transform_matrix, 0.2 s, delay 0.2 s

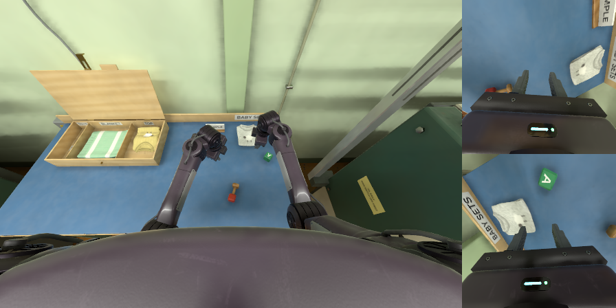R 607 -137 151, 26 5 -96, -95 18 -25, 53. L 534 51 146, 25 -13 -96, 86 -43 28, 42. Base. Head 0 57. Camera 126 0 786, 54 0 -84, 0 -100 0
right matrix: -0.162 -0.952 0.260 0.607 -0.983 0.180 0.046 -0.137 -0.090 -0.248 -0.965 0.151; gripper: 0.053
left matrix: 0.452 0.857 0.249 0.534 0.892 -0.434 -0.126 0.051 0.000 0.278 -0.960 0.146; gripper: 0.042
base: 0.000 0.000 0.000
head: -0.001 1.000

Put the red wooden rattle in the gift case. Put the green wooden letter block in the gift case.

right matrix: -0.262 -0.941 0.215 0.602 -0.962 0.274 0.023 -0.163 -0.081 -0.201 -0.976 0.140; gripper: 0.056
left matrix: 0.681 0.708 0.187 0.492 0.732 -0.668 -0.134 0.034 0.030 0.228 -0.973 0.133
